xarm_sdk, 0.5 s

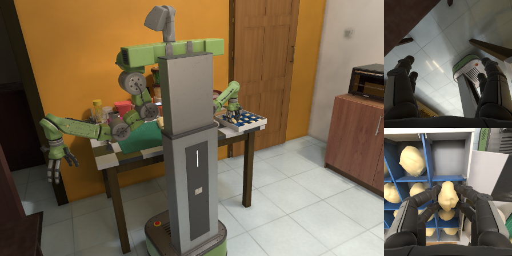R 174 -563 44, 0 -1 -100, 4 100 -1, 21, tips 18 -19 147, 18 18 147, -18 18 147, -18 -18 147. L 102 588 94, 0 0 -100, 69 -72 0, 126, tips 18 74 147, 18 -74 147, -18 -74 147, -18 74 147. Base. Camera -1162 665 754, 77 -50 -39, -56 -83 -4
right.set_servo_cartesian([173.7, -562.7, 43.8, -179.7, 0.1, 178.0])
right.set_gripper_position(140)
right.move_thumb(18.0, -18.7, 146.6)
right.move_index(18.4, 18.1, 146.6)
right.move_middle(-18.4, 17.9, 146.5)
right.move_ring(-18.4, -18.0, 146.7)
left.set_servo_cartesian([102.4, 587.9, 93.5, -179.9, 0.0, 43.8])
left.set_gripper_position(850)
left.move_thumb(18.4, 74.0, 146.6)
left.move_index(18.4, -74.1, 146.5)
left.move_middle(-18.4, -74.1, 146.5)
left.move_ring(-18.4, 74.1, 146.5)
base.move(0.0, 0.0, 0.0)

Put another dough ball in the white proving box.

right.set_servo_cartesian([203.3, -540.8, 85.6, -179.7, 0.2, 182.8])
right.set_gripper_position(562)
right.move_thumb(18.0, -50.8, 146.5)
right.move_index(18.4, 50.2, 146.4)
right.move_middle(-18.4, 50.9, 146.4)
right.move_ring(-18.4, -50.1, 146.6)
